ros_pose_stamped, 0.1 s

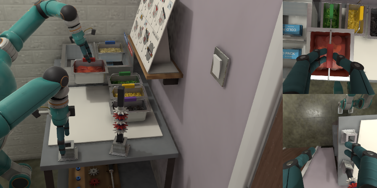R 364 -328 989, 0 0 -100, 0 100 0, 77, tips 0 -47 146, 12 46 147, -12 46 147. L 472 220 1039, 33 0 -94, -1 -100 -1, 10, tips 0 14 145, 12 -14 146, -12 -14 147. Base. Camera 438 -1108 1631, 19 84 -51, 98 -19 5
right_pose: {position: {x: 0.3637, y: -0.3278, z: 0.9894}, orientation: {x: 0.001, y: 1.000, z: 0.002, w: 0.002}}
right_gripper: {position: 0.0766}
right_thumb: {thumb_x: 0.0000, thumb_y: -0.0474, thumb_z: 0.1458}
right_index: {index_x: 0.0115, index_y: 0.0464, index_z: 0.1469}
right_middle: {middle_x: -0.0115, middle_y: 0.0463, middle_z: 0.1468}
left_pose: {position: {x: 0.4719, y: 0.2203, z: 1.0387}, orientation: {x: -0.986, y: 0.004, z: -0.168, w: 0.002}}
left_gripper: {position: 0.0105}
left_thumb: {thumb_x: 0.0000, thumb_y: 0.0138, thumb_z: 0.1454}
left_index: {index_x: 0.0115, index_y: -0.0140, index_z: 0.1465}
left_middle: {middle_x: -0.0115, middle_y: -0.0136, middle_z: 0.1466}
base: {forward: 0.0000, left: 0.0000, turn_left: 0.000}

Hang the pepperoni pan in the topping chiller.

right_pose: {position: {x: 0.3636, y: -0.3278, z: 0.9894}, orientation: {x: 0.001, y: 1.000, z: 0.002, w: 0.002}}
right_gripper: {position: 0.0765}
right_thumb: {thumb_x: 0.0000, thumb_y: -0.0479, thumb_z: 0.1459}
right_middle: {middle_x: -0.0115, middle_y: 0.0459, middle_z: 0.1469}
left_pose: {position: {x: 0.4937, y: 0.2503, z: 1.0757}, orientation: {x: -0.985, y: 0.004, z: -0.170, w: 0.003}}
left_gripper: {position: 0.0000}
left_thumb: {thumb_x: 0.0000, thumb_y: -0.0040, thumb_z: 0.1373}
left_index: {index_x: 0.0115, index_y: -0.0010, index_z: 0.1414}
left_middle: {middle_x: -0.0115, middle_y: 0.0003, middle_z: 0.1406}
base: {forward: 0.0001, left: -0.0001, turn_left: 0.000}
